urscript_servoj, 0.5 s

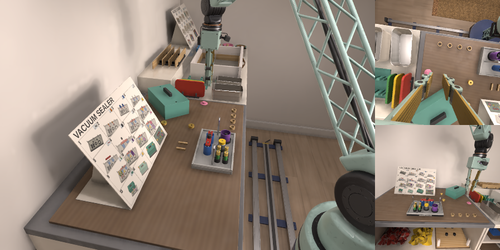R joints 54 38 83 0 61 125, 527 -693 177, -1 3 -100, -1 100 3, 34. Torso joints 69. Base. Camera 383 480 674, 17 -82 -55, -98 -22 2
servoj([0.9506, 0.6664, 1.4475, 0.0073, 1.0572, 2.1738])
rq_move(206)
set_torso([0.069])
set_base([0.000, 0.000, 0.0000])

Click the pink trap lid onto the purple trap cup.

servoj([0.9597, 0.7972, 1.3995, 0.0026, 0.9486, 2.1659])
set_base([0.000, 0.000, 0.0001])
